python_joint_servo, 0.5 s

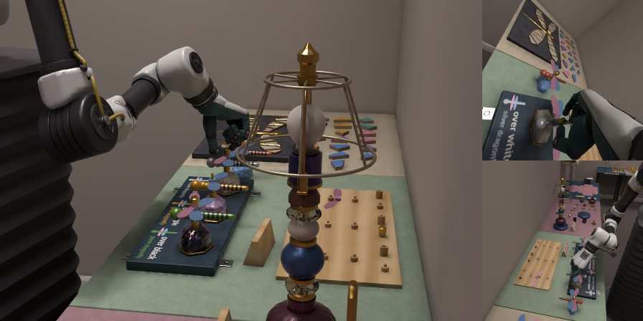R joints -17 21 118 -6 -69 24, 349 -367 98, -4 -20 -98, 97 -26 1, 10, tips 17 29 106, 17 65 108, 7 43 73, -10 40 66, -21 39 60. Torso joints 418. Base. Camera -899 -967 526, 87 40 -30, 41 -91 0
arm.servo_j([-0.299, 0.359, 2.060, -0.101, -1.204, 0.410])
arm.gripper.move(0.010)
arm.move_thumb(0.017, 0.029, 0.106)
arm.move_index(0.017, 0.065, 0.108)
arm.move_middle(0.007, 0.043, 0.073)
arm.move_ring(-0.010, 0.040, 0.066)
arm.move_little(-0.021, 0.039, 0.060)
torso.move(0.418)
base.move(0.000, 0.000, 0.000)

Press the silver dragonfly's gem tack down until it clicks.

arm.servo_j([-0.308, 0.430, 2.112, -0.017, -1.243, 0.459])
arm.gripper.move(0.003)
arm.move_thumb(0.018, 0.034, 0.106)
arm.move_index(0.019, 0.058, 0.108)
arm.move_middle(0.007, 0.043, 0.075)
